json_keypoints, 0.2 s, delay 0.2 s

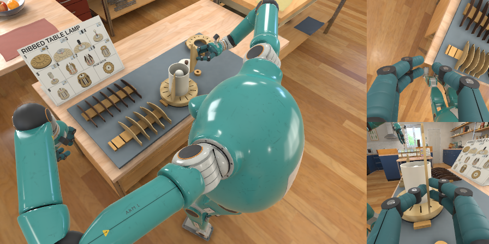R 363 -408 161, 39 92 -1, 92 -39 -1, 0, tips 0 -8 145, 12 7 147, -12 8 146. L 432 339 296, 22 -16 -96, 10 -98 19, 13, tips 0 15 146, 12 -15 147, -12 -15 147. Base. Camera -58 484 953, 28 -51 -81, -86 -51 2
{"right": {"points": [315.8, -518.2, 162.5, 353.9, -404.0, 161.1, 372.3, -411.8, 160.9], "thumb": [0.0, -8.4, 145.2], "index": [11.5, 7.3, 146.7], "middle": [-11.5, 7.7, 146.1]}, "left": {"points": [405.4, 358.9, 411.1, 433.6, 323.3, 298.8, 430.3, 355.5, 292.6], "thumb": [0.0, 15.4, 145.6], "index": [11.5, -14.7, 146.9], "middle": [-11.5, -14.5, 146.5]}, "base": [0.0, 0.0, 0.000]}

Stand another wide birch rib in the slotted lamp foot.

{"right": {"points": [313.0, -477.6, 139.8, 344.6, -361.4, 140.8, 363.4, -368.2, 140.9], "thumb": [0.0, 3.4, 139.4], "index": [11.5, -2.5, 142.2], "middle": [-11.5, -1.7, 141.7]}, "left": {"points": [405.8, 359.2, 410.2, 433.8, 323.8, 297.9, 430.6, 355.7, 291.7], "thumb": [0.0, 15.1, 145.6], "index": [11.5, -14.8, 146.8], "middle": [-11.5, -14.6, 146.5]}}
